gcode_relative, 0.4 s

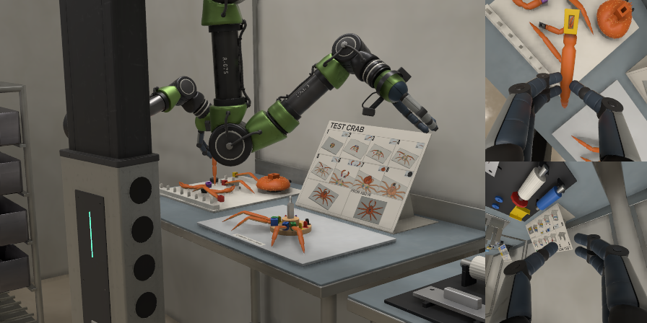R 314 -603 1229, 46 -54 -71, 72 70 -6, 25, tips 0 -21 145, 12 20 147, -12 21 147. L 425 216 1066, 35 20 -91, 60 -80 5, 10, tips 0 13 144, 12 -14 146, -12 -13 146. Base. Camera -1042 -1391 1436, 69 70 -18, 71 -71 -2

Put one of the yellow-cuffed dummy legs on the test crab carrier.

T2 G91 G1 X-9.2 Y-47.8 Z6.9 A19.0 B-3.8 C-28.7 S0.0
